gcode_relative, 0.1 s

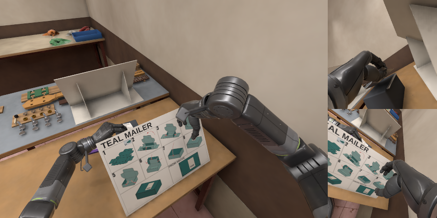R 422 -157 1057, 0 0 -100, 96 27 0, 52, tips 15 13 124, 24 80 125, 6 80 125, -10 40 66, -21 39 59. L 584 78 897, 38 -76 -53, -23 48 -85, 0, tips 16 -43 123, 24 -53 125, 7 -53 126, -10 -41 57, -21 -40 52. Base. Head -10 40. Camera 79 -15 1454, 75 -13 -65, -17 -99 0

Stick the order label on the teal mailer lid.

T1 G91 G1 X0.0 Y0.0 Z0.0 A0.0 B0.0 C0.0 S51.8
T2 G91 G1 X3.5 Y1.6 Z13.1 A0.0 B0.0 C0.0 S0.5
T2 M100 (ring) 0.0 -1.0 -1.0
